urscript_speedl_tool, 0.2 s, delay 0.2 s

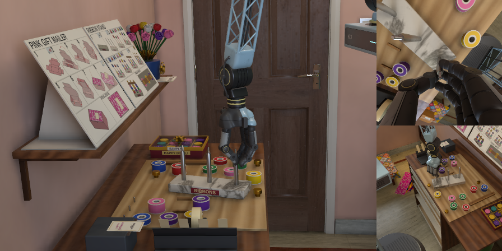R 139 542 1634, 0 100 0, 93 0 36, 0, tips 0 -8 175, 30 7 176, 0 10 178, -30 -1 174. Camera 680, -1 25 97, 100 4 0

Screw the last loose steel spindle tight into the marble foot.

speedl(in_tool([0.004, -0.024, 0.001, 0.02, 0.01, 1.56]), a=5)
rq_move(255)
set_thumb([0.000, 0.000, 0.000])
set_index([0.000, 0.000, 0.000])
set_middle([0.000, -0.006, -0.004])
set_ring([0.000, 0.000, 0.000])
